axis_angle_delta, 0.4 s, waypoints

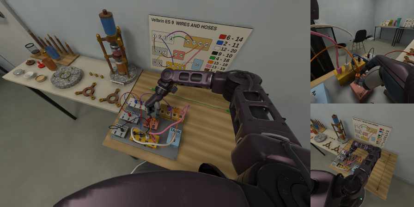R 354 -21 91, -65 -8 -76, -12 99 0, 1, tips 15 29 104, 15 49 105, 6 38 53, -9 36 47, -18 35 43. Base. Head -5 57. Camera 121 -8 579, 54 -4 -84, -8 -100 0

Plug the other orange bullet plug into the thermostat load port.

position: 0.1 0.1 -1.2; rotation: -0.05 -1.00 -0.03 1.0; gripper: 0.0; thumb: 0.1 1.5 -0.5; index: 0.1 -1.4 -0.6; middle: 0.0 0.0 0.0; ring: 0.0 -0.1 0.0; little: 0.0 0.0 0.0
base: 0.0 0.0 0.0
head: -0.1 0.0
